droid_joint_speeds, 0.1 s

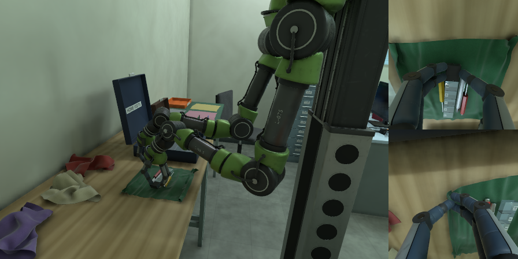R joints -12 11 90 -9 -63 -166, 592 -124 850, -1 0 -100, -100 0 1, 0, tips 0 -6 145, 12 3 147, -12 2 147. L joints -27 1 104 -14 -67 -159, 496 41 855, 0 1 -100, 99 -11 0, 22, tips 0 19 144, 12 -20 146, -12 -20 146. Torso joints 663. Base. Camera 219 847 1356, 15 -94 -31, -98 -18 5

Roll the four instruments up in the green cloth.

[0.00, 0.00, 0.00, 0.00, 0.00, 0.00, 1.00, 0.000, 0.000, 0.000, 0.000, 0.000, 0.000, 0.000, 0.000, 0.000, -0.12, -0.19, 0.23, -0.14, -0.11, 0.21, 0.94, 0.000, 0.000, 0.000, 0.000, 0.000, 0.000, 0.000, 0.000, 0.000, 0.000, 0.000, 0.000, 0.00]
